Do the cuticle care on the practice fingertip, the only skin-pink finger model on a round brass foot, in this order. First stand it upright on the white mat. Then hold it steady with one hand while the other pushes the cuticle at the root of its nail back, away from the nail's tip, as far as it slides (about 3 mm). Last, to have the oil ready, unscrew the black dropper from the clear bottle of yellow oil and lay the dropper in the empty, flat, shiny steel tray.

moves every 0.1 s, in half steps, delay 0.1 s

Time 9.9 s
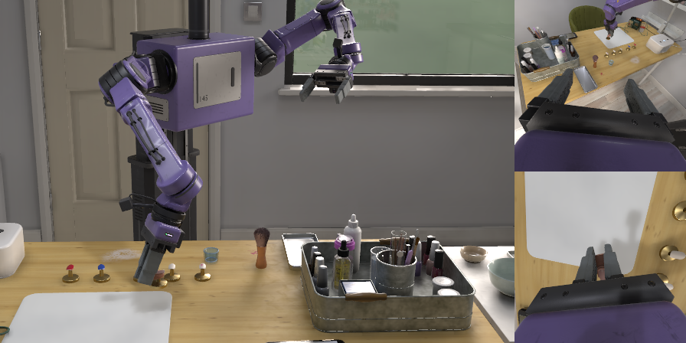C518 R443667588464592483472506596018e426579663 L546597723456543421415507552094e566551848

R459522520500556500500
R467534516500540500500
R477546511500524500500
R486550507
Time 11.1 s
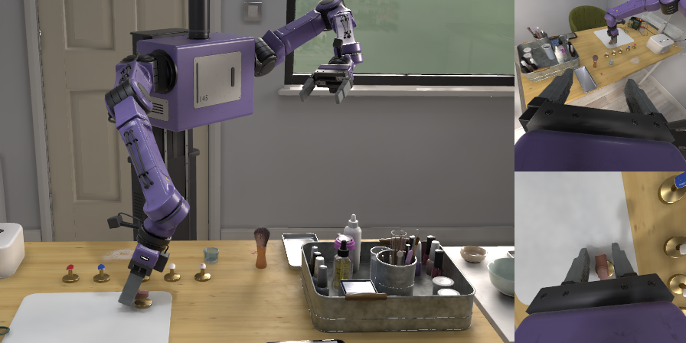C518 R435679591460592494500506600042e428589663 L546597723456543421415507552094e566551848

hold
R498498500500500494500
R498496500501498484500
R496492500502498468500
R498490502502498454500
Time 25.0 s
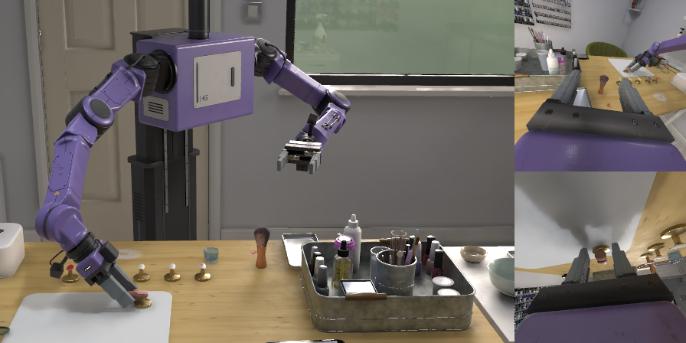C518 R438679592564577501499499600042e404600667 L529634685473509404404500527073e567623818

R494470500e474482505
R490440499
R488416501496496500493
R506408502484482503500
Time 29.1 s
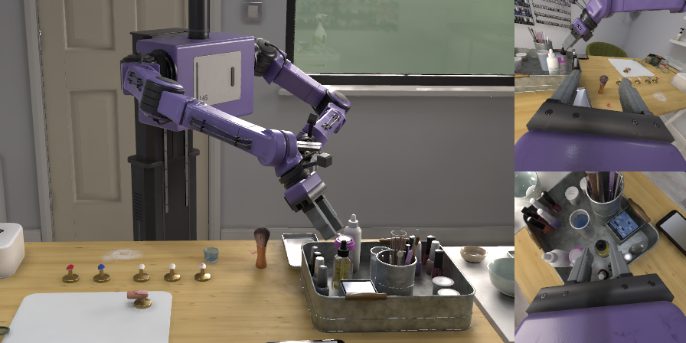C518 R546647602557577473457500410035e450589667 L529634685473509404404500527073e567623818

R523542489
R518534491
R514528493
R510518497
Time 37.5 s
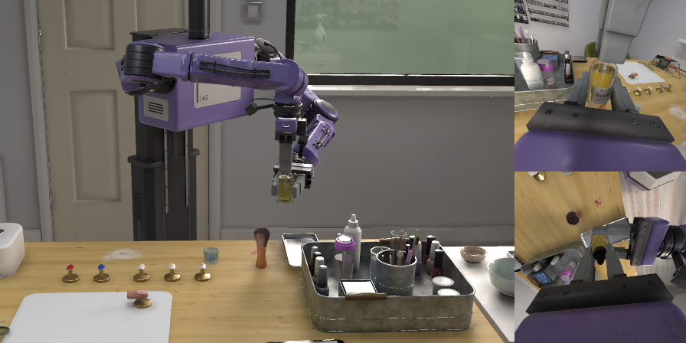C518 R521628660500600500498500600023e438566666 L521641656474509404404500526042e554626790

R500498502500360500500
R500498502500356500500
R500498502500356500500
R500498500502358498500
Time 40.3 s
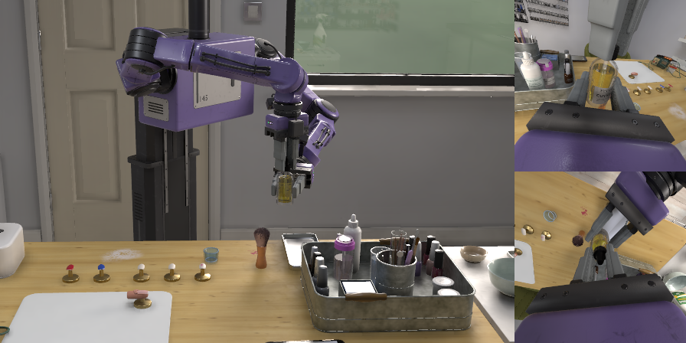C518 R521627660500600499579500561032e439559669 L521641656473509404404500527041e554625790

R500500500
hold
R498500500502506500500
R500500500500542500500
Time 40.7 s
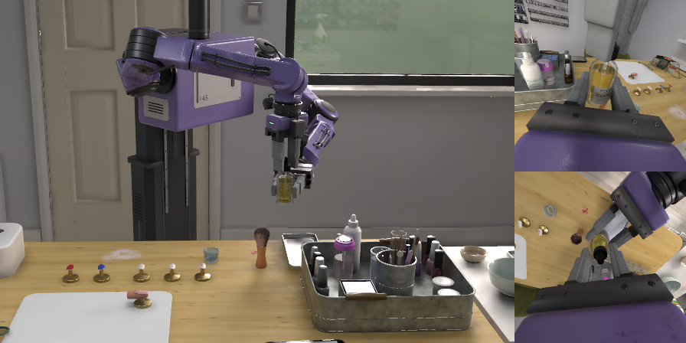C518 R521627660500600500578500563035e439559669 L521641656473509404404500527041e554626790

R500500502500584500500
R500500502500618500500
R500500502500632500500
R500500500500636500500
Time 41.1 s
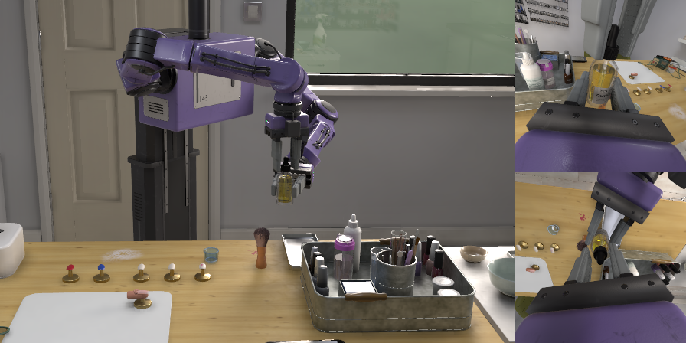C518 R521627660500600500599500515035e439559669 L521641656473509404404500527041e554626790

R500500500500638500500
R500498500500638500500
R500498500500640500500
R500498502500638500500
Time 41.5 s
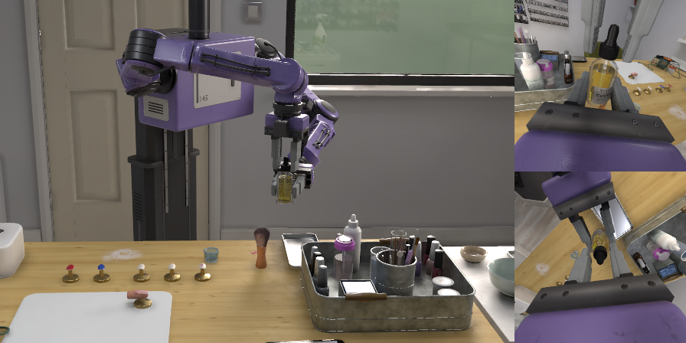C518 R521627660500600500581500442035e439559669 L520640656473509404404500527041e554626790

R500500502500638500500
R500500502500638500500
R498500500500638500500
R498500500500640500500e498508496
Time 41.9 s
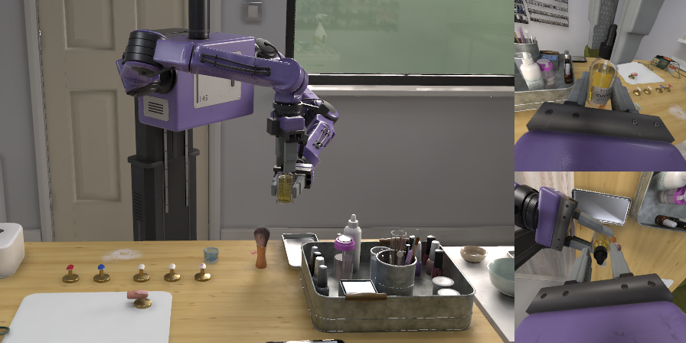C518 R521627660500600500518500402035e439560669 L520640656473509404404500527041e554626790

R500500500500638500500
R500500500500638500500
R500500500500638500500
R500498500500640502500
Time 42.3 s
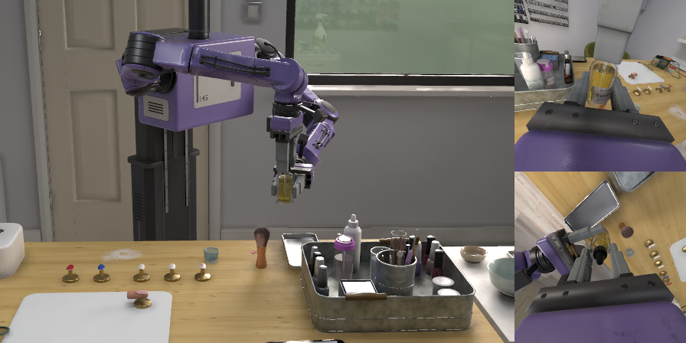C518 R521627660500600501444501417035e438561668 L521640656473509404404500527041e554626790

R500498502500640502500
R500498502498638502500
R500500502498638500500
R500500500498638500500
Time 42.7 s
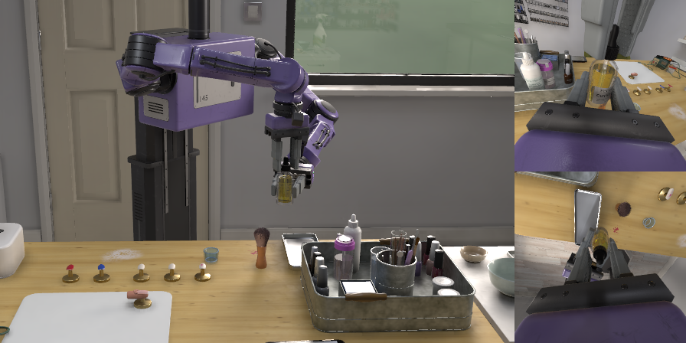C518 R521627660500600500402500480035e439562668 L521641656473509404404500527041e554626790

R500500500500632500500
R500500500500596500500
R500500500500554500500
hold
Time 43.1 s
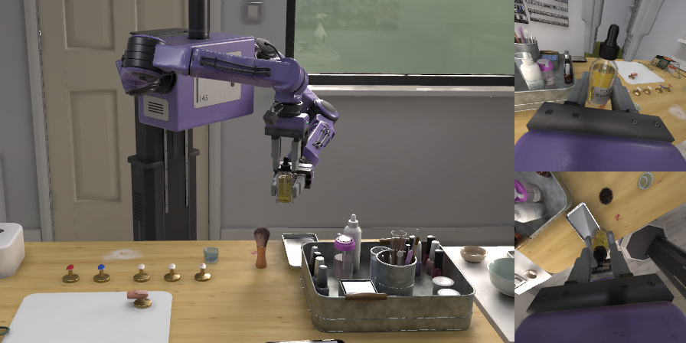C518 R521627660500600500407500538035e438563668 L520641656473509404404500527041e554626790

hold
hold
R500500502500500500465
hold
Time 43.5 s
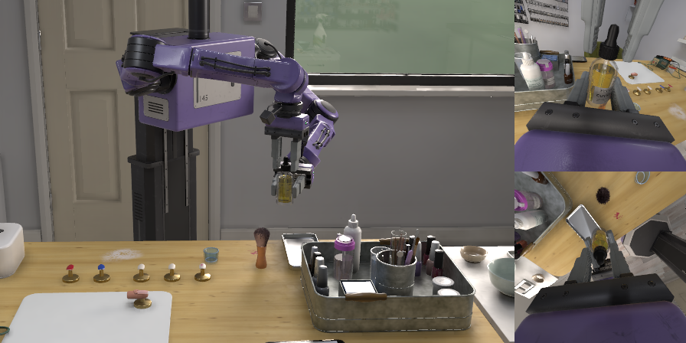C518 R521627660500600500408500540033e438563668 L520640656473509404404500527041e554626790

hold
hold
R500498500500492500500
R498498500500458500500
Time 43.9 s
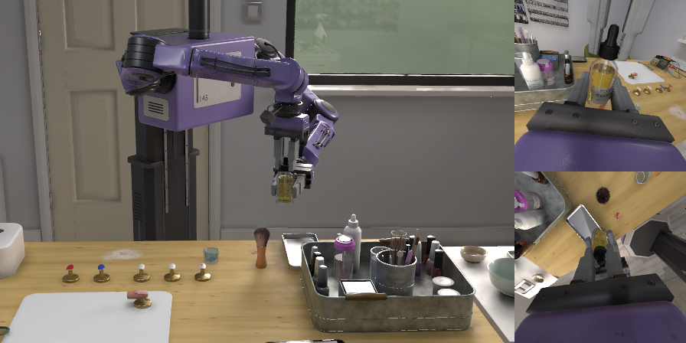C518 R521627660500600500408500540023e438563668 L520640656473509404404500527041e554626790

R498498500500418500500
R500498500500386500500
R500498502500372500500
R500496502500368500500
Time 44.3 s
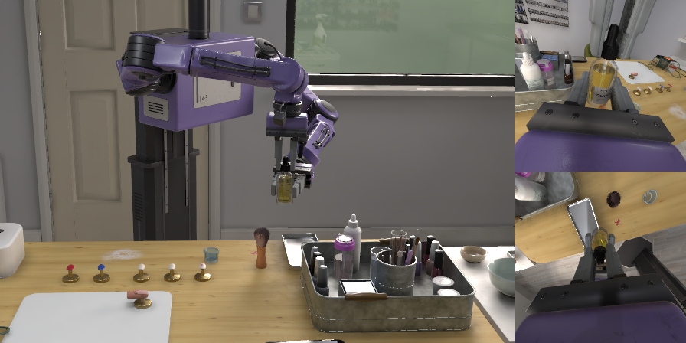C518 R521627660499600500401499488023e439562668 L520640656473509404404500527041e554625790

R500496502502366500500
R500496502502366498500
R500496500502364498500
R500496502502364498500
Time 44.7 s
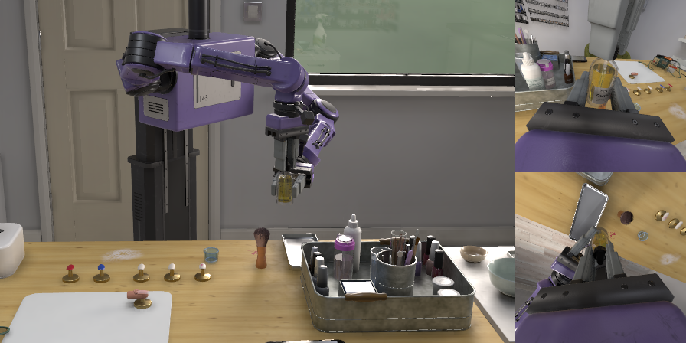C518 R521627660499600499435499424023e439561668 L520640656473510404404501527041e555625790

R500496502502364500500
R500494502502366500500
R500494502504366500500
R500494502504366500500
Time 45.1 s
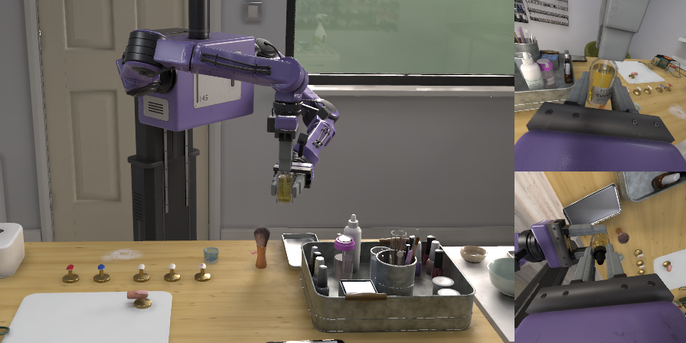C518 R521627660499600499504499400023e439560669 L520640656473510404404500527041e555625790

R500494502504366500500
R500494502504366500500
R500496500502372500500
R500500500500406500500
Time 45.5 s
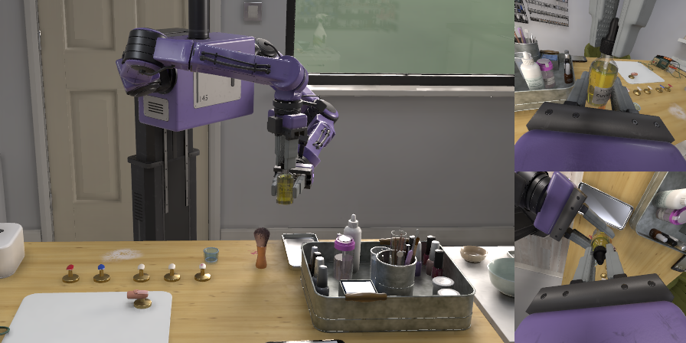C518 R521626660500600500571500429023e439559669 L521641656473509404404500527041e554626790

R500500500500446500500
hold
hold
hold
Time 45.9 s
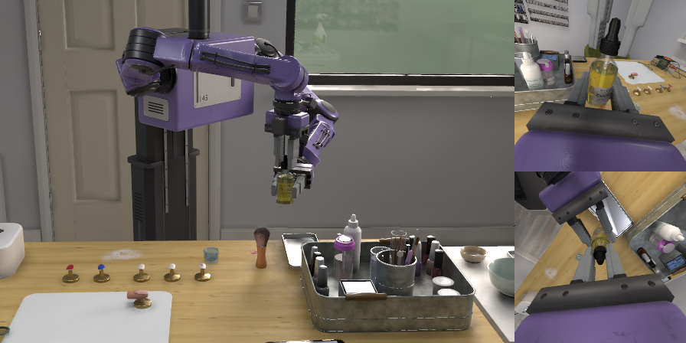C518 R521626660500600500585500448023e439559669 L521641656473509404404500527041e554626790

hold
R498502502
R498504502500500500513
hold
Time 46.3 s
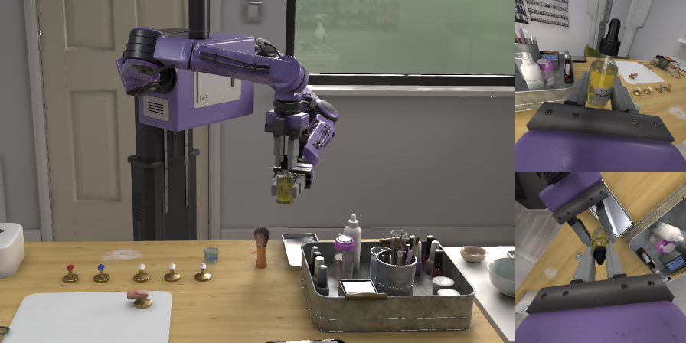C518 R521626660500600500585500448032e439559669 L520640656473509404404500527041e554626790

R500504500
hold
R500500500502500498500
R500498502514500491500
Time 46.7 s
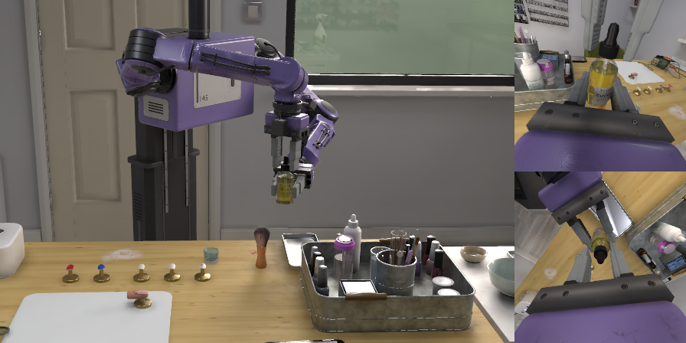C518 R521627660500600500585500448036e439559669 L521640656473509404404500527041e554626790

R500498502529500481500
R500498500545500472500
R500498500558502465500
R500498500564502459500
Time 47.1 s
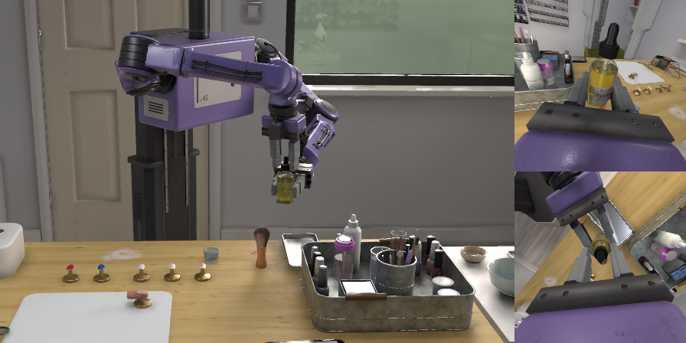C518 R521627660512597521585501448036e433565666 L520640656473509404404500527041e554626790

R500498500566502459500
R500496500560500463500
R500496498550500468500
R500498500537500476500
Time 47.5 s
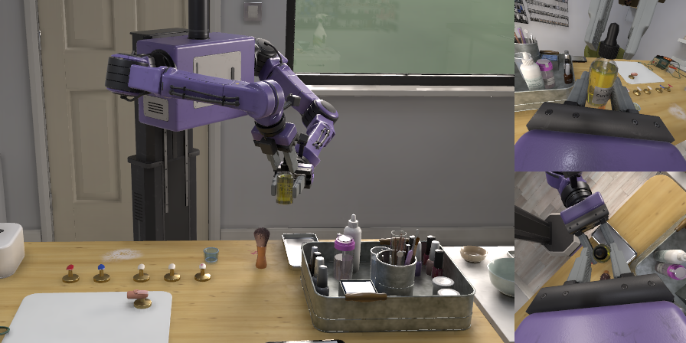C518 R521626660531580551585501448036e427575663 L520640656473509404404500527041e554626790

R500498500527500481500
hold
R500500500508500494464
hold
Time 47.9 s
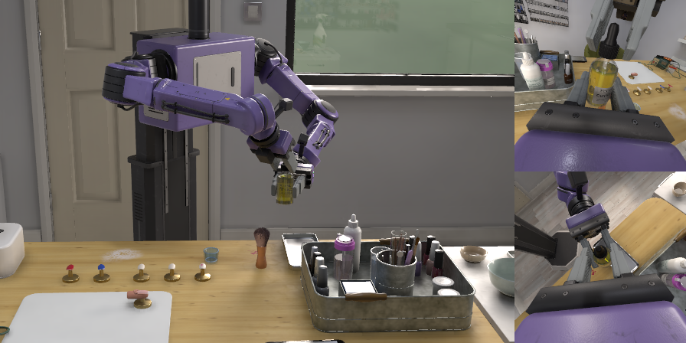C518 R521626660537571560585500448023e426578663 L520640656473509404404500527041e554626790

hold
hold
L500498500
hold
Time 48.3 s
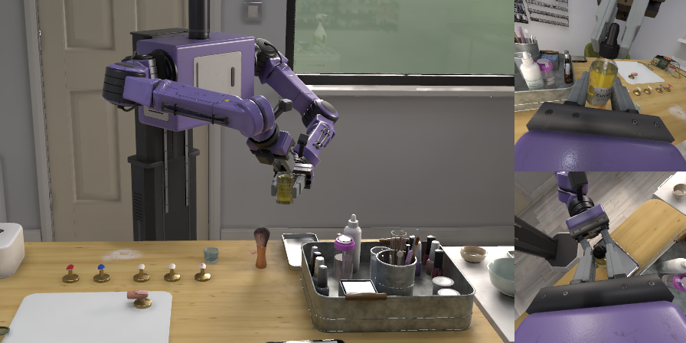C518 R521626660537570561585500448023e426578663 L520641656473509404404500527041e554626790

hold
hold
R500500502
R500500504
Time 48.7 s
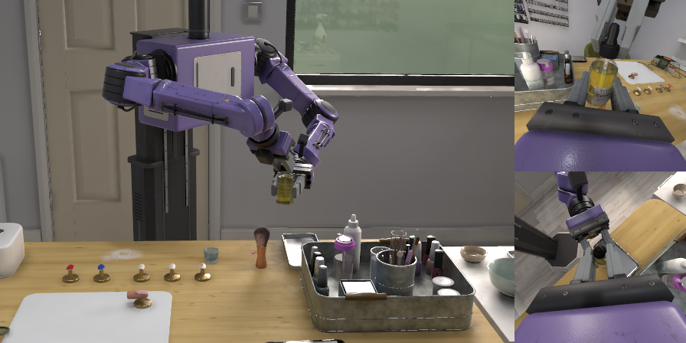C518 R521626660537570561585500448023e426578663 L521641656473509404404500527041e554626790

hold
hold
hold
R500486502
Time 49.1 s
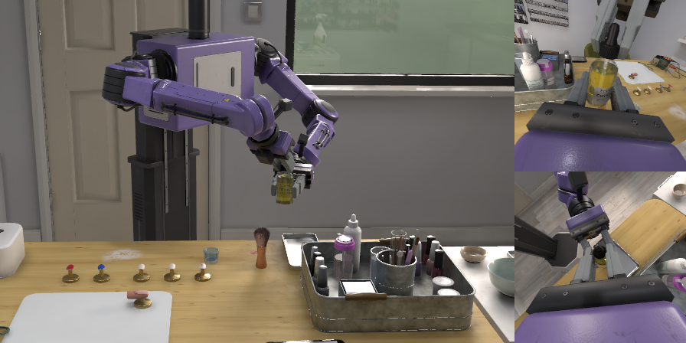C518 R521626660537571560585500448023e426578663 L520641656473509404404500527041e554626790

R500470502
R500442502
R500420502
R500404502
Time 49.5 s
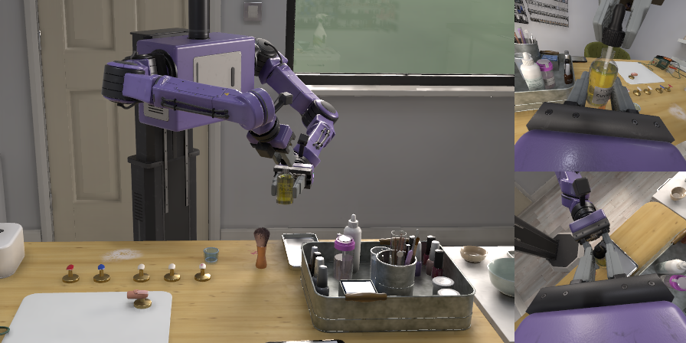C518 R521619660537570561585500448023e425576663 L521640656473509404404500527041e554626790

R500404502498500500500
R502428504486494501500
R504462506472486503500 L502498502
R508506508452476504500 L512496507500496500500
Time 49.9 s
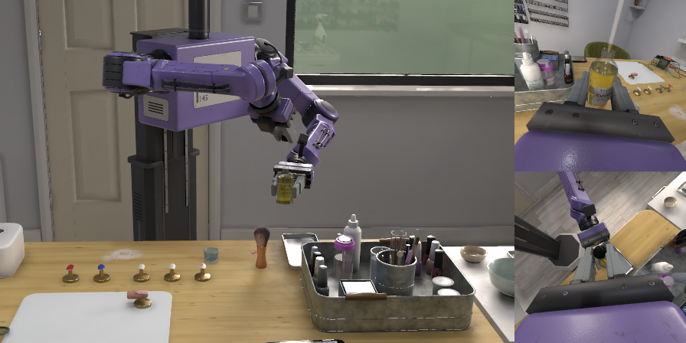C518 R522607661535574557587497450023e426570664 L520640656473509404404500527041e554626790

R511542511438470505500 L529492514500492500500
R513562511428466506500 L559486527500484500500
R515572511424464506500 L588478541500478500500
R515570511422462506500 L613476554500472500500
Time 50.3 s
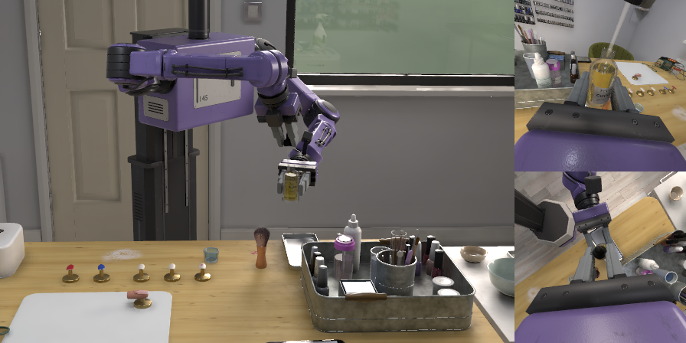C518 R524615662525591532594485469023e429566665 L528639659480509403402500520041e557627795

R516570509422462506500 L629470561498468500500
R518566509422462506500 L637470565498464500500
R518566509422462506500 L639468565498462500500e522508575
R520562509422462504500e539480512 L635470563500464500500e521502567
